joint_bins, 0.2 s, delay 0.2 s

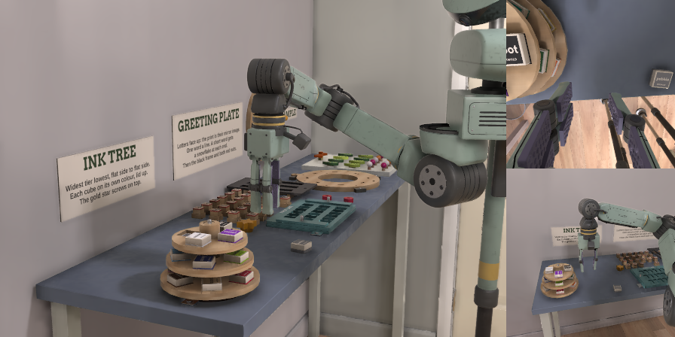R joints 47 107 -66 118 -63 102 -82, 589 108 143, 0 0 -100, -35 -94 -1, 42. Torso joints 560. Camera 445 1316 450, 14 -97 -19, -99 -14 0

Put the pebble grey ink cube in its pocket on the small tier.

159 126 126 145 130 120 115 88 128
